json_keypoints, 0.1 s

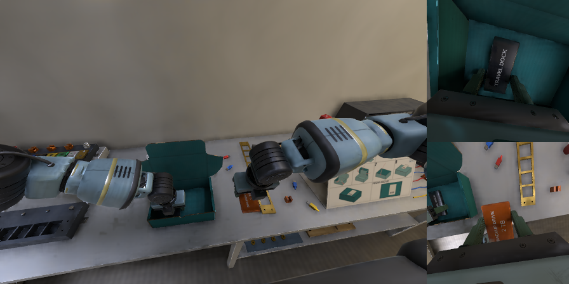R 402 -161 960, 25 0 -97, 0 -100 0, 56. L 464 104 801, 16 -1 -99, -3 -100 1, 58. Base. Camera 165 -13 1387, 76 -12 -64, -15 -99 0
{"right": {"points": [371.8, -160.6, 1076.1, 402.4, -122.6, 960.0, 402.4, -198.9, 960.1]}, "left": {"points": [444.9, 105.8, 919.0, 463.0, 65.6, 800.8, 465.6, 143.2, 800.3]}, "base": [0.0, 0.0, 0.000]}

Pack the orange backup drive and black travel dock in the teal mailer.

{"right": {"points": [372.6, -159.2, 1075.6, 403.1, -124.0, 959.5, 403.1, -194.7, 959.6]}, "left": {"points": [444.8, 106.4, 930.1, 463.1, 63.7, 812.0, 465.8, 146.3, 811.5]}, "base": [0.0, -0.1, 0.000]}
